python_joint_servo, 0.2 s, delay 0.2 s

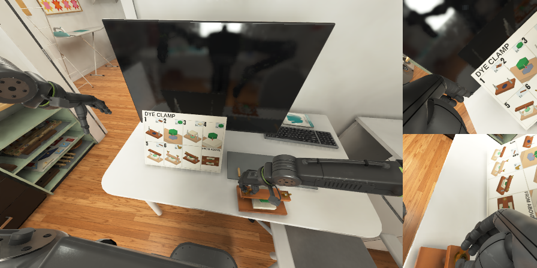R joints 94 52 -122 128 66 -43 16, 366 -132 129, -10 -21 -97, 38 89 -23, 13, tips 13 27 104, 18 51 105, 4 53 105, -10 52 102, -23 54 92. L joints 32 118 -26 125 99 -50 26, 402 401 383, 0 0 -100, -100 0 0, 81, tips 13 10 103, 18 -89 104, 3 -90 105, -11 -90 102, -24 -88 86. Torso joints 743. Base. Camera 131 15 664, 69 12 -72, 17 -99 0
right.servo_j([1.639, 0.914, -2.136, 2.234, 1.153, -0.747, 0.282])
right.gripper.move(0.013)
right.move_thumb(0.013, 0.027, 0.104)
right.move_index(0.018, 0.051, 0.105)
right.move_middle(0.004, 0.053, 0.105)
right.move_ring(-0.010, 0.052, 0.102)
right.move_little(-0.023, 0.054, 0.092)
left.servo_j([0.561, 2.060, -0.456, 2.182, 1.728, -0.865, 0.458])
left.gripper.move(0.081)
left.move_thumb(0.013, 0.010, 0.103)
left.move_index(0.018, -0.089, 0.104)
left.move_middle(0.003, -0.090, 0.105)
left.move_ring(-0.011, -0.090, 0.102)
left.move_little(-0.024, -0.088, 0.086)
torso.move(0.743)
base.move(0.000, 0.000, 0.000)

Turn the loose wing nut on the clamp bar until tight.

right.servo_j([1.642, 0.797, -2.092, 2.000, 1.874, -0.967, -1.321])
right.move_thumb(0.013, 0.027, 0.105)
left.servo_j([0.561, 2.061, -0.458, 2.182, 1.727, -0.864, 0.458])
